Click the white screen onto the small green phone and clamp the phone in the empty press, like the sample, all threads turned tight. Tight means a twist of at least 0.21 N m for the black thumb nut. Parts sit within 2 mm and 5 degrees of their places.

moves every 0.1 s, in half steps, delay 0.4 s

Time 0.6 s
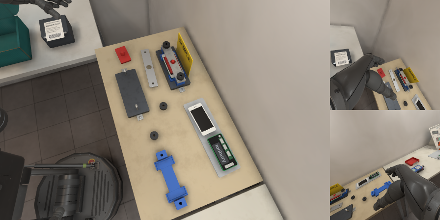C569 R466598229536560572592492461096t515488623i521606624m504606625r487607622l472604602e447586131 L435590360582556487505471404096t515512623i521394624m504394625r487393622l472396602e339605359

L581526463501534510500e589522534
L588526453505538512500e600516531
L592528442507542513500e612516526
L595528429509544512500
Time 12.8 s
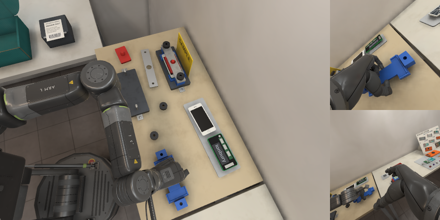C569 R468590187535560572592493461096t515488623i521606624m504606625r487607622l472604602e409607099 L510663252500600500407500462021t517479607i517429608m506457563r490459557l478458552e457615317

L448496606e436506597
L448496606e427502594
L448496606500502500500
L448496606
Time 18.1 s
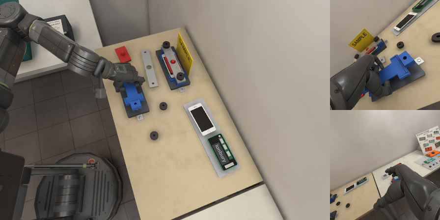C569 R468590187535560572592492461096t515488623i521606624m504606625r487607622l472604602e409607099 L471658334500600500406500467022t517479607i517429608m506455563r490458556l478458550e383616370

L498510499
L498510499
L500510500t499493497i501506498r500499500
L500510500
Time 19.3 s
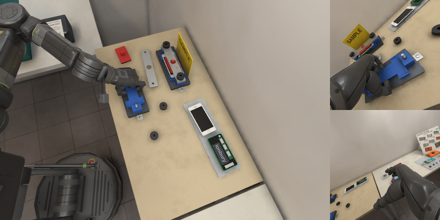C569 R468590187535560572592492461096t515488623i521606624m504606625r487607622l472604602e409607099 L471665334500600501406500467022t516478606i517428608m506455563r490457556l478458550e382616370

hold
hold
hold
hold
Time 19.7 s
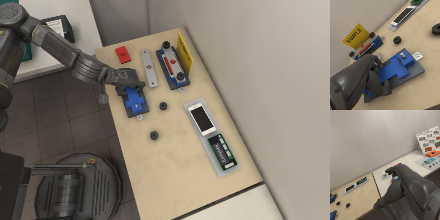C569 R468590187536560572592492461096t515488623i521606624m504606625r487607622l472604602e409607099 L471666334500600501406500467022t516478606i517428607m506455563r490457556l478458550e382617370

hold
Lt500497499i501504499
L501498498t500500499i500501500
Lt500501500i500499500
Lt500502500i500498500
Lt499503500i500497500
Lt498503500i499497500
Lt499503501i499496500
hold
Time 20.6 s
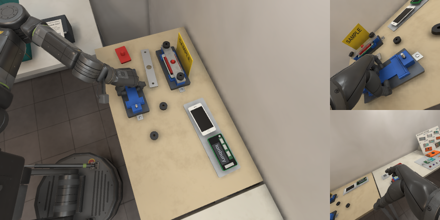C569 R468590187535560572592492461096t515488623i521606624m504606625r487607622l472604602e409607099 L471666334500600501406500467023t516479606i517427608m506455563r490457556l478458550e382617370

Lt501501500i500499500
hold
L500486500
L498464499
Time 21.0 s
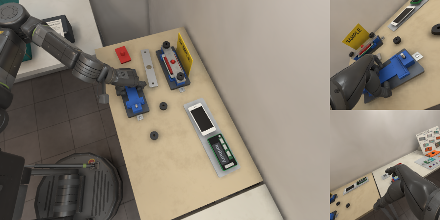C569 R468590187535560572592492461096t515488623i521606624m504606625r487607622l472604602e409607099 L471666334500600501406500467030t515483607i516422607m506455563r490457556l478458550e382617370

L501440498m500501504r500501502l500501501
L505426496t500501500m500502507r500500504l501502505
L508430493m500502508r500501504l500502504
L513446489m500500506r500503504l501502506
L513468489m500499504r500503504
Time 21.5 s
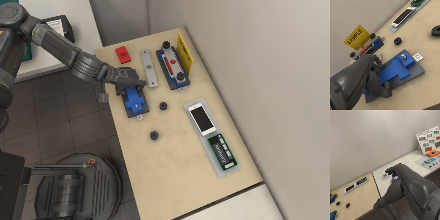C569 R468590187535560572592493461096t515488623i521606624m504606625r487607622l472604602e409607099 L471663334500600500406500467029t516483607i516423607m506455563r490457556l478458550e382616370

L508484493m500499503r500502504l501501504
Lr500500502
L500498500r500500502
Lr500500502
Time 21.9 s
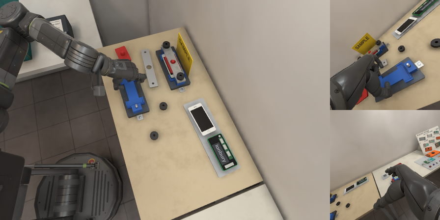C569 R468590187536560572592492461096t515488623i521606624m504606625r487607622l472604602e409607099 L472651333500600500406500467029t516484607i516423607m506457571r490458560l478460555e386615370

hold
Lt501502504i499497506
Lt503509512i498488514
Lt500518516i499478516
Lt497524512i500477509r500499500
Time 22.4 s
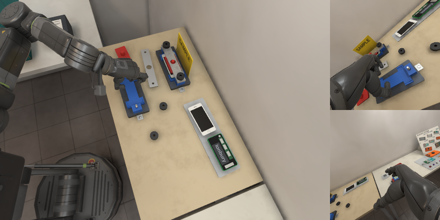C569 R468590187535560572592492461096t515488623i521606624m504606625r487607622l472604602e409607099 L474649332500600501406500467029t516484607i516423607m506456574r490460565l479461559e388615370

Lt499518505
Lt499511500
Lt500504499
hold
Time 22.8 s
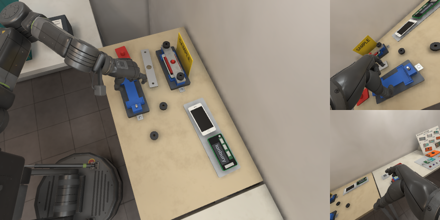C569 R468590187535560572592492461096t515488623i521606624m504606625r487607622l472604602e409607099 L474649332500600501406500467052t518497621i514404624m506456574r490460566l479461559e388615370

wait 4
L522496485t499494502i500506502
L545492468500498500500t499488502i500510502
L573490447t499485501
L589488435500498500500t500490500i500505500e619492468
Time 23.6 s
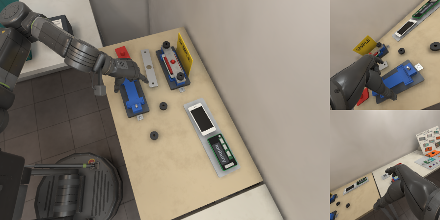C569 R468590187535560572592492461096t515488623i521606624m504606625r487607622l472604602e409607099 L474649332500600501406500467072t515512623i515395624m506456574r490460566l479461559e388615370

L599486429500498500500t500499499i500503499
L599484429t500499500i500504500
L599486429501498498500t500498500i500501500
L597490428t500491500i500506501m500500499r500500499
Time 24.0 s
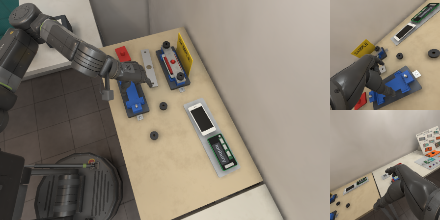C569 R468590187536560572592492461096t515488623i521606624m504606625r487607622l472604602e409607099 L481648327499600500406500466056t515501625i515404626m506456574r490460566l479461559e399615368

L597494428501498498500t500499500i500502500m500501500r500500501e597490428
L597500428498498499500t500496500i500506500r500500499e591490423
L599504429499496497500t500504500i500499500m500500501r500500501e585492417
L596510430
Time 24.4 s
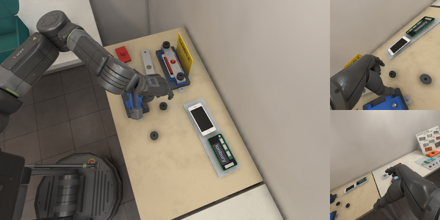C569 R468590187535560572592493461096t515488623i521606624m504606625r487607622l472604602e409607099 L503645311499600501406499465050t515497625i515408625m506456574r490460566l479461559e427614356

L595512432501498498500
L595518432
L594520434499498497500
L594522434499498497500
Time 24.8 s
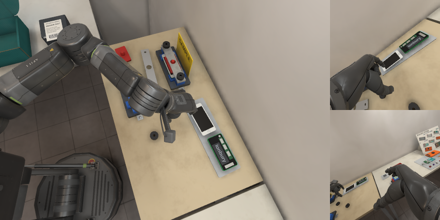C569 R468590187535560572592493461096t515488623i521606624m504606625r487607622l472604602e409607099 L522646297499600500407499463045t515494625i515411626m506457574r490460566l479461559e444612340

L590520438
L579520445501498498500
L552522465
L528526483
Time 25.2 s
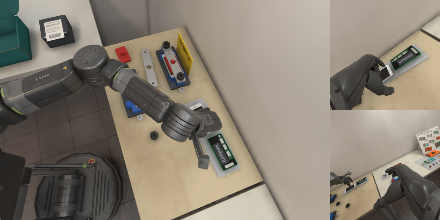C569 R468590187535560572592493461096t515488623i521606624m504606625r487607622l472604602e409607099 L539649286499600500407499463048t515497625i515410626m506456575r490460566l479461559e454613324

L510520499
hold
hold
hold
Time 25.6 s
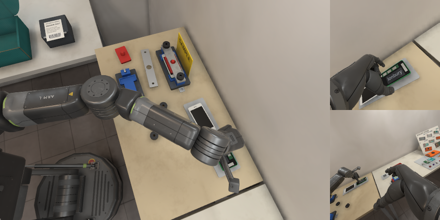C569 R468590186535560572592493461096t515488623i521606624m504606625r487607622l472604602e409607099 L554653274498600501408499461048t515497625i515410626m506456575r490460566l479461559e461613301

hold
hold
hold
L497498505
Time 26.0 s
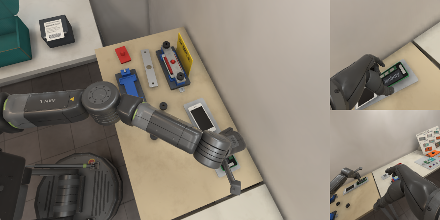C569 R468590187535560572592493461096t515488623i521606624m504606625r487607622l472604602e409607099 L556656274499600501408500461048t515497625i515410626m506456575r490460566l479461559e462615299

hold
hold
L496496503
hold
hold
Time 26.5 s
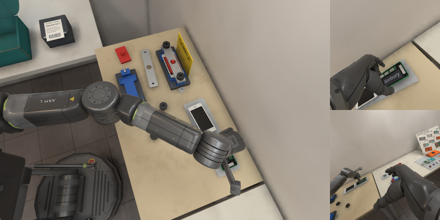C569 R468590187535560572592493461096t515488623i521606624m504606625r487607622l472604602e409607099 L556656274499600501408500461048t515497625i515410626m506456575r490460566l479461559e462615299

L499512502498500499500
L499526502e499508502
L497534501
L497528501
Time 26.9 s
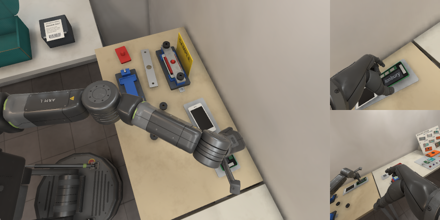C569 R468590187535560572592493461096t515488623i521606624m504606625r487607622l472604602e409607099 L556656274499600501408500461048t515497625i515410626m506456575r490460566l479461559e461615300

L497516501
hold
hold
Lt500498500
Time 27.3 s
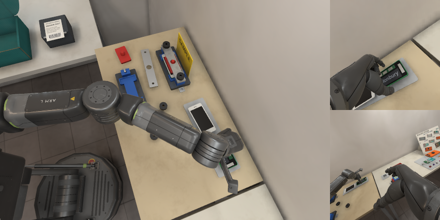C569 R468590187535560572592493461096t515488623i521606624m504606625r487607622l472604602e409607099 L556661274500600500408500461048t515497625i515410626m506456575r490460566l479461559e461617300

Lt500496500i500502500
hold
Lt500496500i500502500
Lt500496500i500503500
hold
Lt500497500i500503500
Lt500497500i500503500
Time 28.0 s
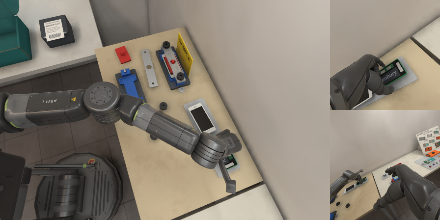C569 R468590187535560572592493461096t515488623i521606624m504606625r487607622l472604602e409607099 L556663274500600500408500461043t515492625i515412626m506456575r490460566l479461559e461617300

Lt500497500
Lt500497500i500503500
Lt500497500
Lt500498500i500501500m500500499
Lt501494500i501506500m500500497r500500498l500499499
Lt501490499i501510499r500500497l501500497
Lm500500497
Lt501488499i501512499m500500497r500500497l501500497
Lm500500497r500500497
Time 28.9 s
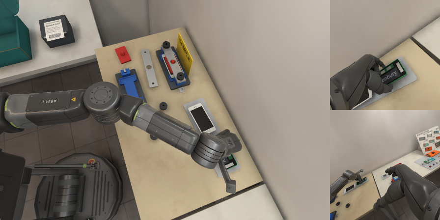C569 R468590187535560572592493461096t515488623i521606624m504606625r487607622l472604602e409607099 L556663274500600500408500461036t515487625i515416626m506456574r490460566l479461559e461617300

Lm500500497l500500498
Lm500500497r500500497l500500498
hold
Lm500500497r500499497l500499498
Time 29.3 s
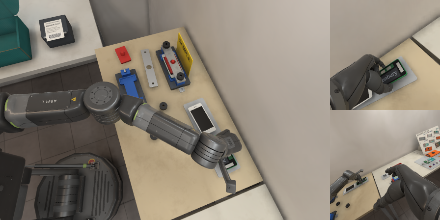C569 R468590187535560572592493461096t515488623i521606624m504606625r487607622l472604602e409607099 L556663274500600500408500461035t515487625i515417625m506456570r490460562l479461555e461617300

hold
L499484502m500500497r500499498l500499498
L499460502
L495428504
L490402506m500499499r499499499l500499499
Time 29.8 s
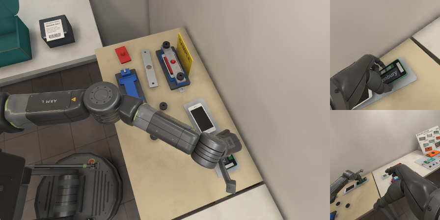C569 R468590187535560572592493461096t515488623i521606624m504606625r487607622l472604602e409607099 L556663274500600500408500461035t515487625i516417625m506456565r490459558l479460553e461617300

L472406521
L444434539
L418468560500502500500r500498499e465492625
L406488569e455502630
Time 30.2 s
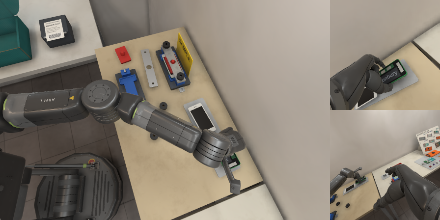C569 R468590187535560572592493461096t515488623i521606624m504606625r487607622l472604602e409607099 L555651274500600500408500461035t515487625i516417625m506456563r490459557l478459551e461612300

L401496571e445506623
L399500570499502502500e439510613
L400498568
L400500568499502502500
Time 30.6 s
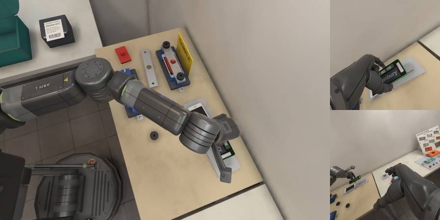C569 R468590187535560572592493461096t515488623i521606624m504606625r487607622l472604602e409607099 L543642284501600500407501462035t515486625i516417625m506455563r490457556l478459551e455609320

L400500568499502502500
L399502570
L401498571499502502500
L401500571499504502500e404502573
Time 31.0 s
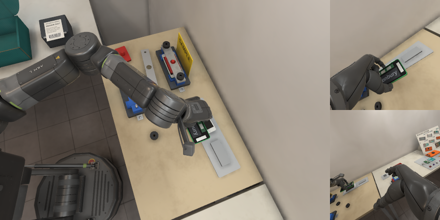C569 R468590187535560572592493461096t515488623i521606624m504606625r487607622l472604602e408607099 L526642295501600500407501463035t515486625i516417625m506455563r490457556l478459551e446610336

L399500570
L400500568
L403498567
L403498567499502502500
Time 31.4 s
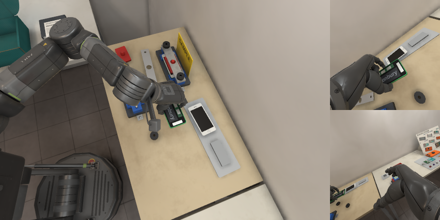C569 R468590187535560572592493461096t515488623i521606624m504606625r487607622l472604602e408607099 L507642308501600500407501464035t515486625i516417625m506455563r490457556l478459551e431613353

L404504565
L410512562
L426528550502502501500
L452548533
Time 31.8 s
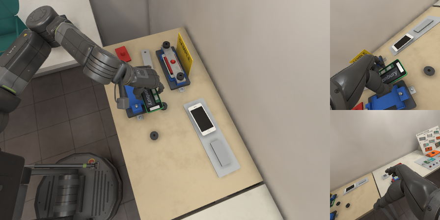C569 R468590187535560572592493461096t515488623i521606624m504606625r487607622l472604602e408607099 L488643322501600500406501465035t515486625i516417625m506455563r490457556l478459551e411613365

L476560514
L493556505499500502500
L500538500
hold
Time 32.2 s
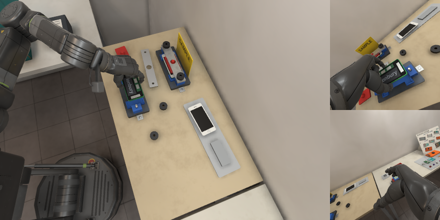C569 R468590187535560572592492461096t515488623i521606624m504606625r487607622l472604602e408607099 L471648333501600500406501467035t515486625i516417625m506455563r490457556l478459551e384615370

hold
hold
hold
L500498500
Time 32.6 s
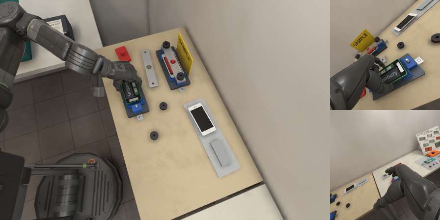C569 R468590187535560572592493461096t515488623i521606624m504606625r487607622l472604602e409607099 L470656334500600500406500467035t515486625i516417625m506455563r490457556l478459551e382616370

hold
hold
hold
hold
L502498497
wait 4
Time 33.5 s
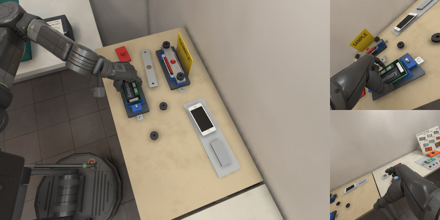C569 R468590187535560572592492461096t515488623i521606624m504606625r487607622l472604602e409607099 L470656334500600500406500467035t515486625i516417625m506455563r490457556l478459551e382616370

L501500498
L503502499
L503506499
L500508500
L498510499
